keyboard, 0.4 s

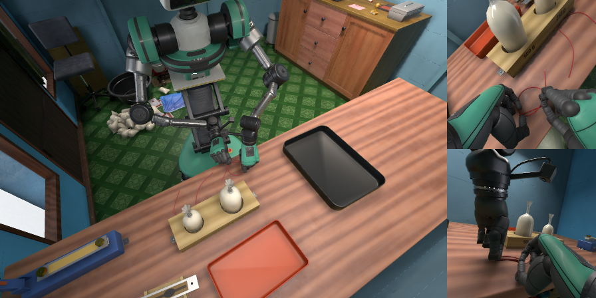R -11 779 500, 45 67 -59, -17 -58 -80, 0, tips 17 39 106, 19 51 108, 7 45 63, -10 43 56, -22 42 51. L 42 782 506, -15 94 30, -14 -32 94, 4, tips 17 -33 106, 18 -61 108, 7 -43 74, -10 -40 66, -21 -39 60. Base. Camera 796, -4 80 60, 100 5 0

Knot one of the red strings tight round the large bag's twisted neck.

L> w1 x4 thumb 0 -5 0 index 0 5 0
